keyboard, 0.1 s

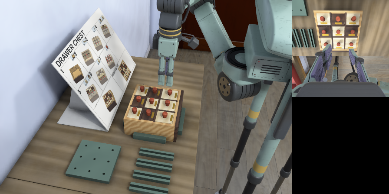R 68 523 717, -1 100 0, 21 0 98, 49. Base. Camera 720, 0 65 76, 100 0 0

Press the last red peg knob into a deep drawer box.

> r1 s1 z40
